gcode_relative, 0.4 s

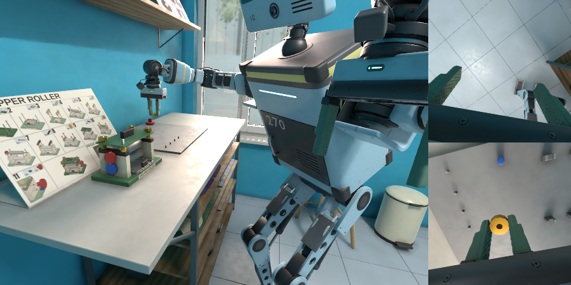R 438 -546 145, 1 -1 -100, 79 -61 1, 26. L 350 394 267, 19 8 -98, 1 -100 -8, 110. Base. Camera 633 557 370, -40 -86 -32, -91 41 4

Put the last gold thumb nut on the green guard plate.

T1 G91 G1 X30.5 Y70.7 Z14.0 A0.3 B0.2 C16.4 S0.0
